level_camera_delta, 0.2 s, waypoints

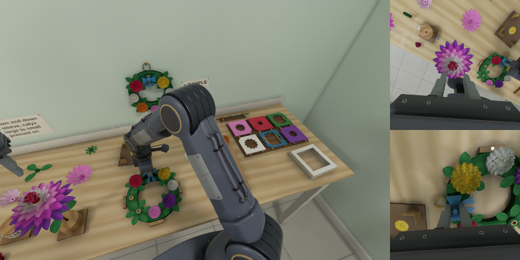R -198 670 400, 0 100 1, 29 0 -96, 17. L -458 380 213, 0 100 0, 77 0 63, 36. Base. Camera 723, 0 72 70, 100 0 0

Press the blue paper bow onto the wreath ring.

R500501500500500500511 L500500500
